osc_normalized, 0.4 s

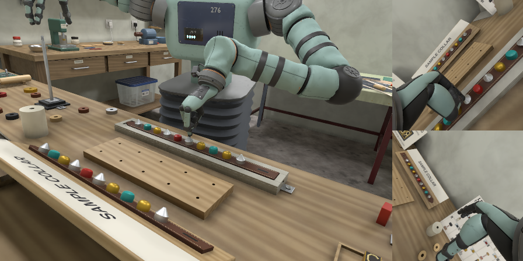R 440 -278 274, 0 0 -100, 100 0 0, 81, tips 13 -10 103, 18 89 104, 3 90 105. L 440 92 50, 1 0 -100, -97 26 -1, 0, tips 18 -37 67, 15 -37 104, 5 -36 63. Camera 981 290 299, -87 -30 -39, -34 94 6

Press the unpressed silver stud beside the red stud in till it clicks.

[0.000, 0.000, 0.000, 0.000, 0.000, 0.000, -1.00, 0.000, 0.000, 0.000, 0.000, 0.000, 0.000, 0.000, 0.000, 0.000, -0.012, 0.003, -0.054, 0.000, 0.000, 0.000, 1.00, 0.000, 0.000, 0.000, -0.003, -0.010, -0.001, 0.000, 0.000, 0.000]
